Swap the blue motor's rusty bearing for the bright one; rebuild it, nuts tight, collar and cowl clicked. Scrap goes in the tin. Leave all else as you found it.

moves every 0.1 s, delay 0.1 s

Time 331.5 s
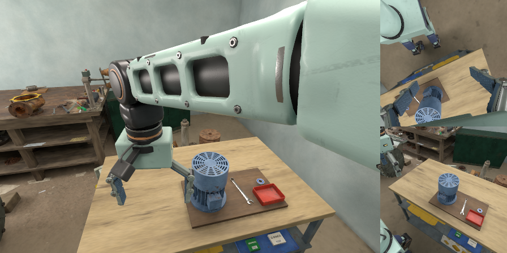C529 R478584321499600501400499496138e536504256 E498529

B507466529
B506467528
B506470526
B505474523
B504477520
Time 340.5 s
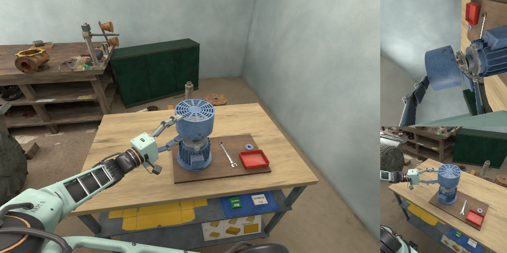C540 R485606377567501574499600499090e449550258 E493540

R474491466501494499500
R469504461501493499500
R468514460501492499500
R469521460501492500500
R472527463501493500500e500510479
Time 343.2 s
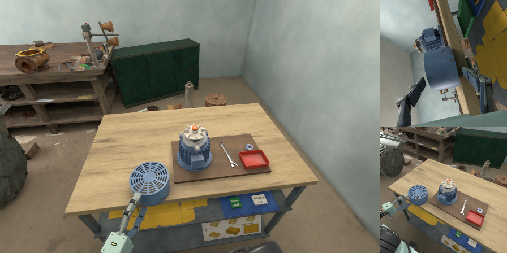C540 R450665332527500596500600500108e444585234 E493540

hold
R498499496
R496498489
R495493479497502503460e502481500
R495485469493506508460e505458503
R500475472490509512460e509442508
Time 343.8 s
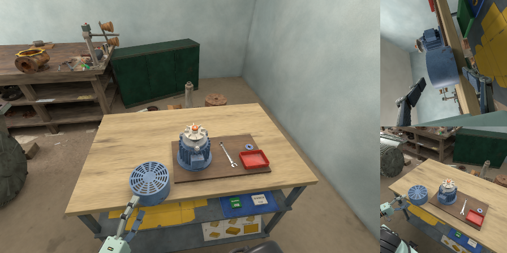C540 R449663325529504596497600497103e446575233 E493540

R509465485490510513460
R517460502489511514460
R522460516488511514471
R525461526488512514500
R526463529488512514500
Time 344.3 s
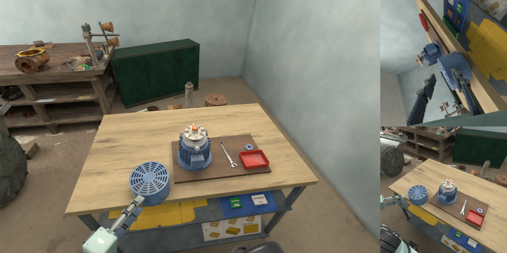C540 R456644324540532586470593479042e458538246 E493540

R526466531488512514500
R526469532488511514500
R525469535488511515500
R525471535488511514500
R525472536488511514500
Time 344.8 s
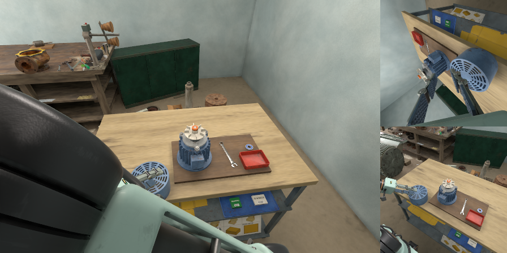C540 R469626342543562565441574468042e485512266 E493540

R525474537488511514500
R526475539488511514500
R525476539489511514500
R524477539489511514500
R525479540488510514500
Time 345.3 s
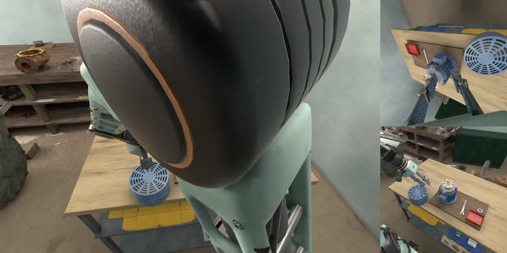C540 R483612363534585540418548469042e504505277 E493540

R526482542488510514500
R526484543488511514500
R525488543488511514500
R525494543489510514500
R522505537490509514500
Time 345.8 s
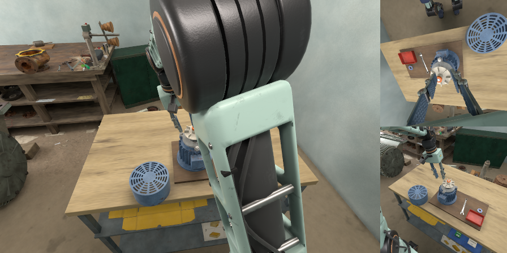C540 R497603386515598513404518479042e505511297 E493540

R517517528491508512500
R510522516494506508500
R503520506497504504500
R500513501
R500506500
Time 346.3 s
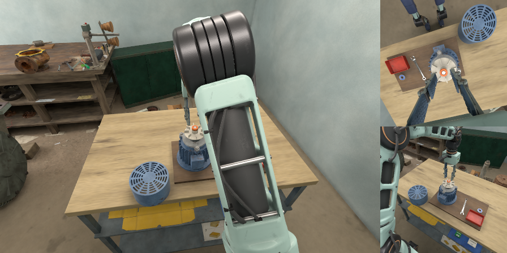C540 R503611396500600499401500489042e506519312 E493540

hold
hold
hold
hold
R500507501
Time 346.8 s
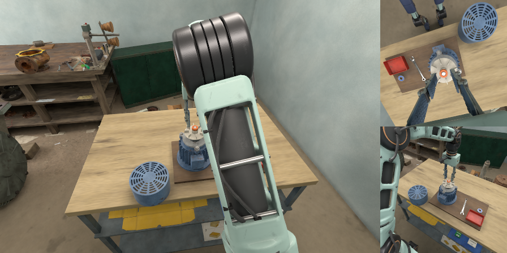C540 R503612396500600500401500489042e506519312 E493540

R500513502
R501514501
R501510500
hold
hold
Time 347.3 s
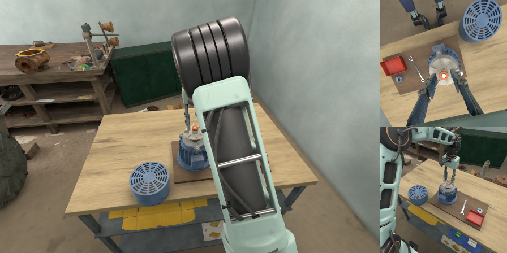C540 R503617397500600500401500489042e506520314 E493540

R500500500501500501460
R500500500501500501460
R500500500500500500460
R500500500499500500466
hold
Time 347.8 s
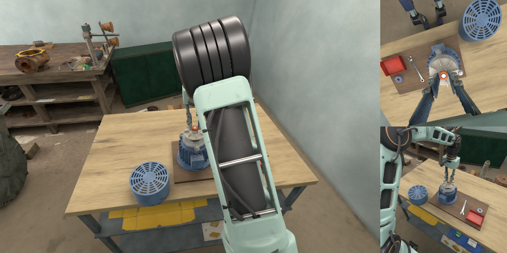C540 R503617397500600500401500489026e506520314 E493540

R500501500500500500500
hold
hold
R500492500
R499483499
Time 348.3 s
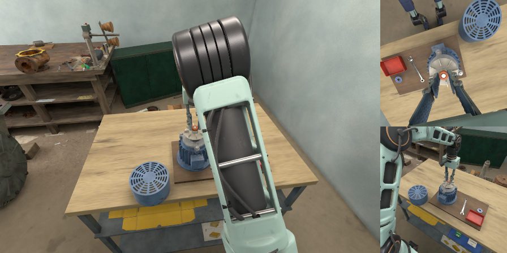C540 R503616397500600500401500489026e506520313 E493540

R498477492
R495483482
R492495471
R489509462
R488521460
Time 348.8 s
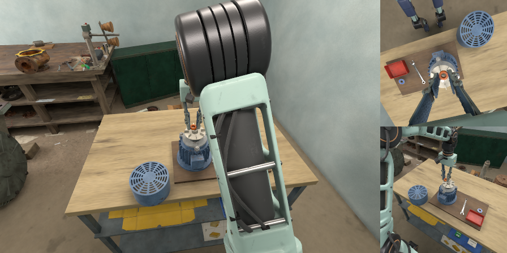C540 R500611385500600500401500489026e508513302 E493540

R489529462
R491535465
R492538468e494498492
R492541472
R493544476500499500500
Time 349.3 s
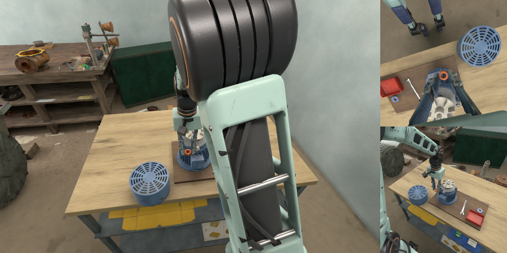C540 R495631367500600500401500489026e506510296 E493540

R495546480
R496546483
R497547487
R498547491
R499543494
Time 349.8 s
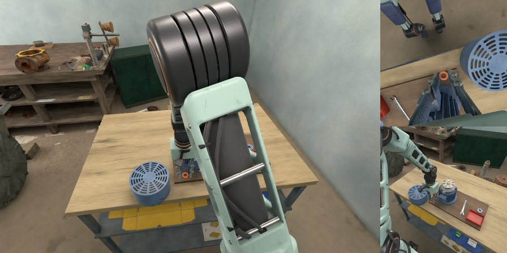C540 R493656359500600500401500489026e499517306 E493540

R499535497
R500525498
R500516499
R500507500
R500502500
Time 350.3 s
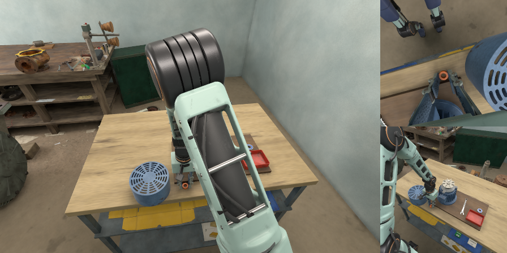C540 R492669358500600500401500489026e497523313 E493540

hold
hold
R500500500500500500516
hold
hold
hold
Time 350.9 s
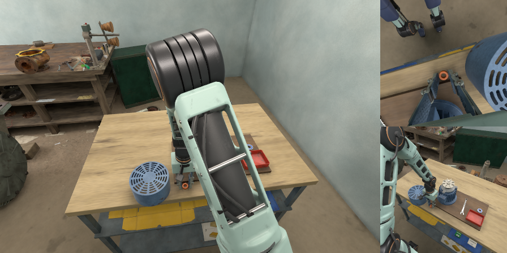C540 R492669358500600500401500489041e497523313 E493540

hold
hold
R500496500
R500489500
R500476502500500500540
R501462504500500500540
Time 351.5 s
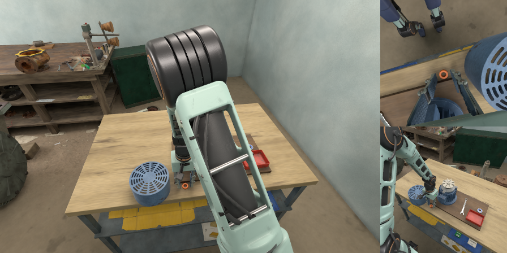C540 R493664358500600500401500489043e498520310 E493540

R502452509500500500540
R503450513500500500540e509483475
R505450518499501499540
R505452522499500499531
R507454527
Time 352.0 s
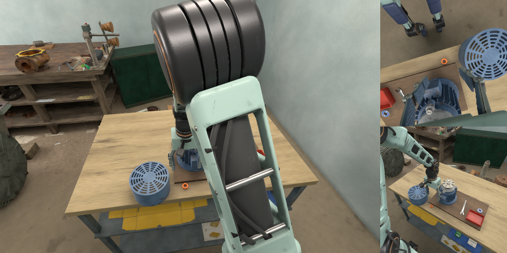C540 R494637366500600500401500489105e504512298 E493540

R508456529
R509459532
R510461535
R511464538
R511468540
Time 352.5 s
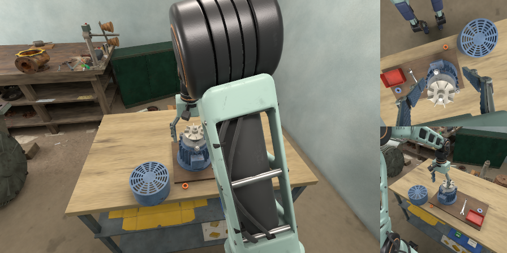C540 R499614383500600500401500489108e507513302 E493540

R510478537
R509491532
R506503521
R503511510
R500511503
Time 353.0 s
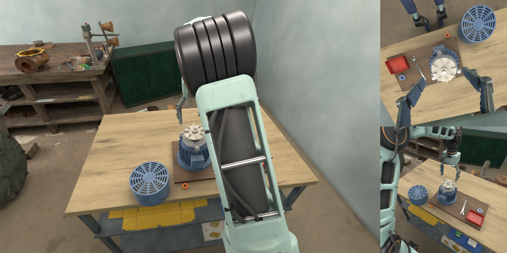C540 R503610397500600499401500488108e507519312 E493540

hold
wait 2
R500500500
hold
hold
R500508500500499500500
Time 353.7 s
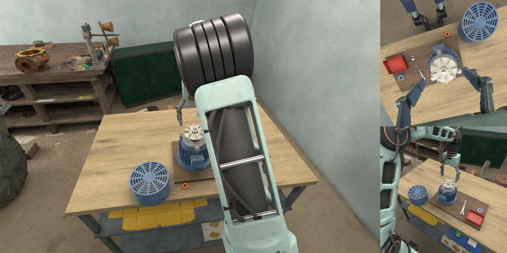C540 R503612397500600500401500489108e506519312 E493540

R500517500500498500500
R500523500500497500500
R500524500
R500519500500499500500
R500512500
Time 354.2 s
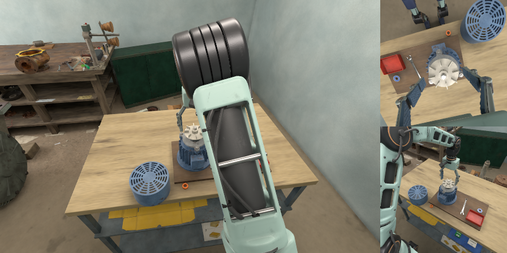C540 R503622397500600500401500485108e506521315 E493540

hold
hold
R500500499500500500460
R500500499500500500460
R500500500500500500460
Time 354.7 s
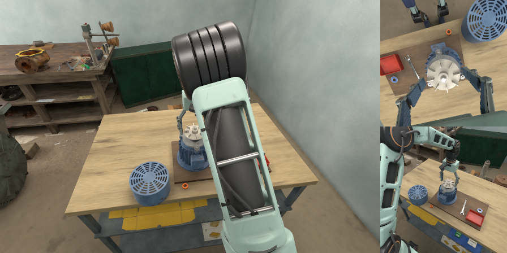C540 R503624397500600500401500485102e506522316 E493540

R500500500500500500460
R500500500500500500490
R500500500500500500490
R500500500500500500490
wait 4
R500495500
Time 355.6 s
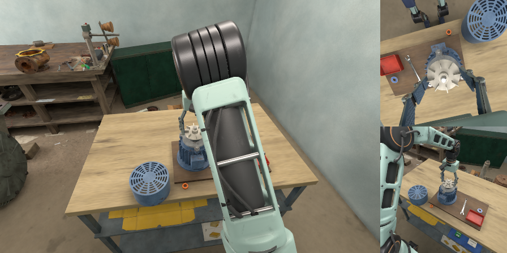C540 R503624397500600500401500485093e506522316 E493540

R500489500
R500479501
R498472501
R492471500e498495492
R484475499e494497493
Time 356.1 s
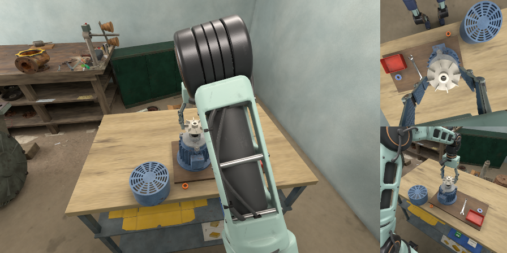C540 R502613397500600500401500485093e506519313 E493540

R471489498
R461504497
R456518497500501500500
R456526496
R459530497
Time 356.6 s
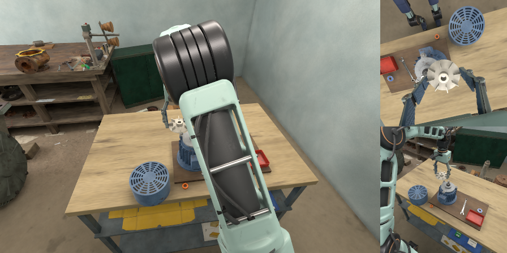C540 R482616395500600500401500486093e498522313 E493540

R460532497
R461534497501501501500
R463535497
R465537497
R466539497500500500500
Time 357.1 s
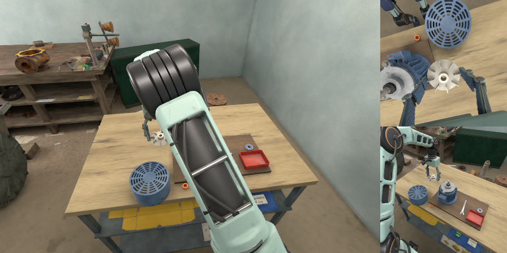C540 R461634393500600500401500487093e487532316 E493540

R468541497500501500500e477526507
R470542498
R473544498
R477545498
R484541498501501501500
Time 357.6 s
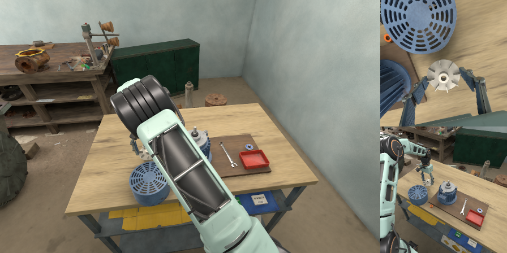C540 R446658392500600499401500488093e476547321 E493540

R491534499
R497525500
R500517500
R500508500
hold
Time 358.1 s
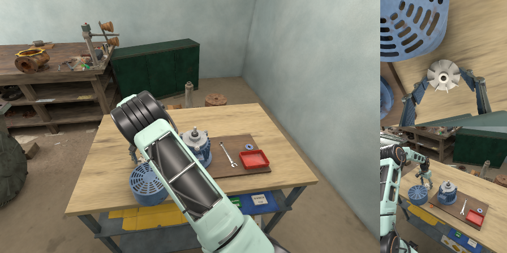C540 R443670392500600500401500489093e474554324 E493540

hold
R500502500500500500515
hold
hold
hold
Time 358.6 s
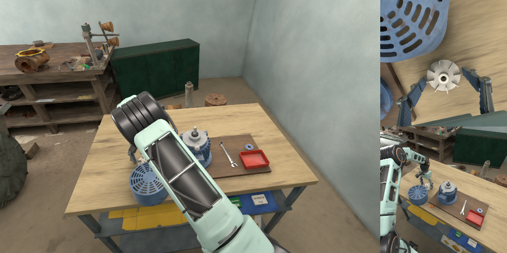C540 R443670392500600500401500489108e474554324 E493540

R500497500
R500495500
R500490500
R500483500
R503472500500500500460
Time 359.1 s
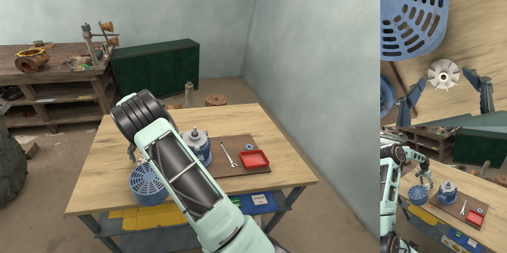C540 R443666392499600500401500489108e475552323 E493540

R510459501500500500460
R518452502500500500460
R525451502499500500460
R529454502499500499460e516474490
R532458503499500499469e516477491
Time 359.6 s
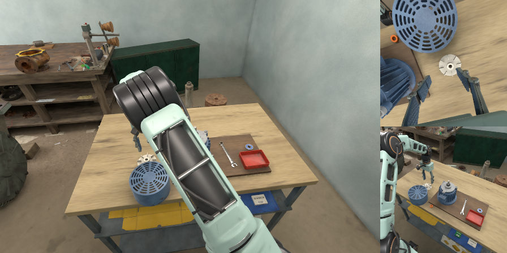C540 R452644393499600501401499489070e481539319 E493540

R534460503
R538461503
R538462503
R540464503
R541466504
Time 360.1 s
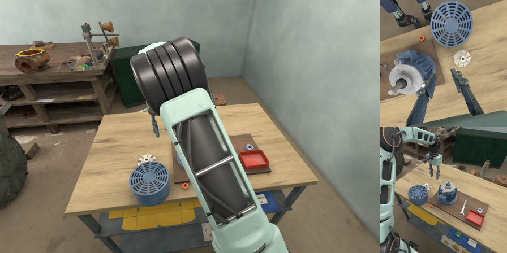C540 R474621394500600501401500489046e494525313 E493540

R542467504
R544469504
R545473504
R541482503
R533494502
